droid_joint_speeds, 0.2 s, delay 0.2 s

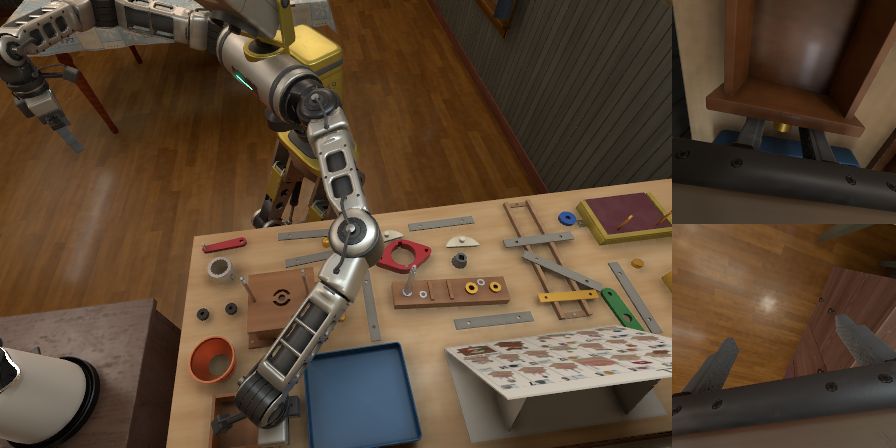R joints 113 37 -99 80 -72 98 -137, 501 -202 270, 0 0 -100, 0 100 0, 110. L joints 76 67 -91 53 -86 76 -47, 445 578 26, 0 0 -100, -53 -85 0, 35. Torso joints 384. Base. Camera 394 740 827, -33 -47 -82, -79 62 -4

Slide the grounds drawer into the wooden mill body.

[0.00, 0.00, 0.00, 0.00, 0.00, 0.00, 0.00, 0.00, -0.01, -0.02, 0.00, -0.02, 0.00, -0.01, 0.00, 0.69, 0.000, 0.000, 0.000, 0.00]
